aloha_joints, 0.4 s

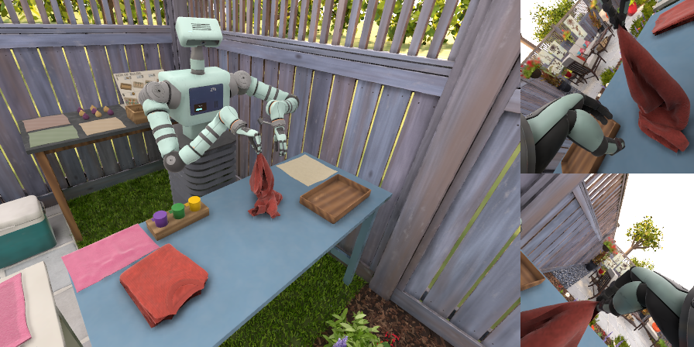R joints 44 16 -41 122 25 -112 85, 493 -17 298, 52 5 -85, 85 9 52, 0, tips 12 33 105, 18 41 105, 3 40 106. L joints 49 58 -45 127 73 -91 78, 449 155 221, 0 -1 -100, -94 34 0, 35, tips 13 -15 104, 18 -63 105, 4 -63 105. Torso joints 288. Base. Camera 1176 -657 775, -61 59 -53, 67 74 4
[0.849, 1.020, -0.781, 2.208, 1.276, -1.593, 1.360, 0.44, 0.013, -0.015, 0.104, 0.018, -0.063, 0.105, 0.004, -0.063, 0.105, 0.769, 0.284, -0.712, 2.136, 0.428, -1.959, 1.487, 0.00, 0.012, 0.033, 0.105, 0.018, 0.041, 0.105, 0.003, 0.040, 0.106, 0.288, 0.000, 0.000, 0.000]

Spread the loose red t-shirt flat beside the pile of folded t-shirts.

[0.848, 1.019, -0.781, 2.208, 1.274, -1.591, 1.359, 0.44, 0.013, -0.015, 0.104, 0.018, -0.064, 0.105, 0.003, -0.063, 0.105, 0.888, 0.286, -0.585, 2.189, 0.521, -2.022, 1.425, 0.00, 0.016, 0.063, 0.090, 0.015, 0.022, 0.095, 0.005, 0.028, 0.099, 0.288, 0.000, 0.000, 0.000]
